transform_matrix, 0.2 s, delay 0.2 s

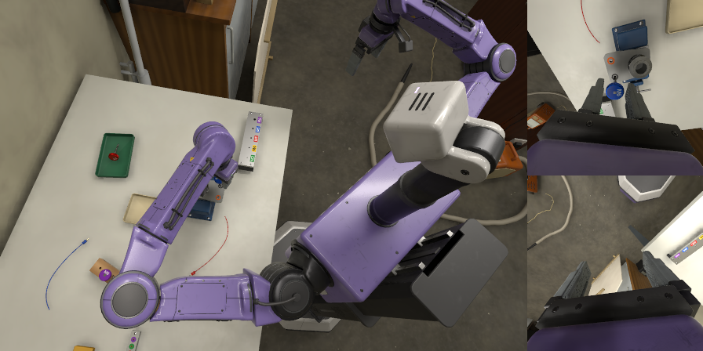R 366 -337 269, 0 0 -100, 0 100 0, 94. L 394 167 129, 0 0 -100, 96 28 0, 40. Base. Camera 110 334 949, 24 -30 -92, -66 -75 7
right matrix: -1.000 0.000 0.000 0.366 0.000 1.000 0.000 -0.337 0.000 0.000 -1.000 0.269; gripper: 0.094
left matrix: -0.278 0.961 0.001 0.394 0.961 0.278 0.001 0.167 0.001 0.001 -1.000 0.129; gripper: 0.040
base: 0.000 0.000 0.000

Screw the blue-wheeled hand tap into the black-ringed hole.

right matrix: -1.000 0.001 0.000 0.367 0.001 1.000 0.000 -0.337 0.000 0.000 -1.000 0.269
left matrix: -0.975 0.224 0.000 0.394 0.224 0.975 0.003 0.167 0.001 0.002 -1.000 0.129
